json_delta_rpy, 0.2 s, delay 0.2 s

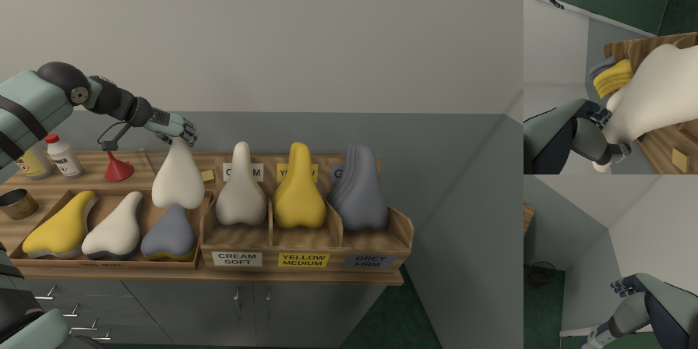R 446 -410 1341, 1 -1 -100, 91 -42 1, 81, tips 13 -10 103, 18 89 104, 3 90 105, -11 90 102. L 528 430 1206, 49 18 -86, -36 93 -1, 39, tips 13 -14 104, 18 -66 106, 3 -65 105, -11 -63 102. Base. Head 23 41. Camera 131 34 1548, 69 29 -66, 39 -92 0

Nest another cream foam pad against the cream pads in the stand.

{"left": {"position": {"x": 12.4, "y": -34.7, "z": 13.9}, "rotation": {"roll": 2.9, "pitch": -7.1, "yaw": -0.4}, "grip": 0.27, "ring": {"ring_x": -0.1, "ring_y": 1.6, "ring_z": 0.2}}}
